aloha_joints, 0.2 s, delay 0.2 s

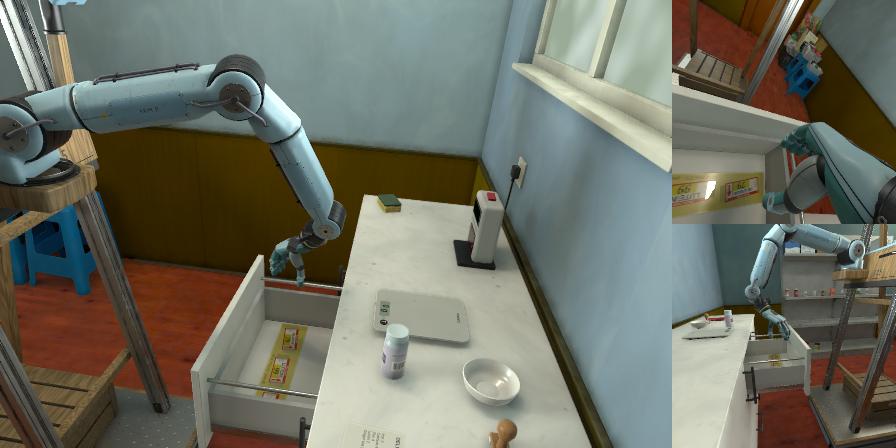R joints -9 72 13 83 -164 -55 31, 672 162 232, -2 1 -100, -88 47 2, 70, tips 15 4 125, 21 89 126, 4 89 125, -12 90 122, -27 92 108. Torso joints 785. Camera 913 -879 925, -10 89 -44, 99 14 6
[-0.150, 1.250, 0.221, 1.450, -2.854, -0.967, 0.537, 0.73, 0.015, 0.004, 0.125, 0.021, 0.089, 0.126, 0.004, 0.089, 0.125, -0.012, 0.090, 0.122, -0.027, 0.092, 0.108, 0.785]

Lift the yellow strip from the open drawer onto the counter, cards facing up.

[-0.374, 1.351, 0.022, 1.357, -2.869, -1.061, 0.227, 0.73, 0.015, 0.004, 0.125, 0.021, 0.089, 0.126, 0.004, 0.090, 0.125, -0.012, 0.090, 0.122, -0.027, 0.092, 0.108, 0.784]
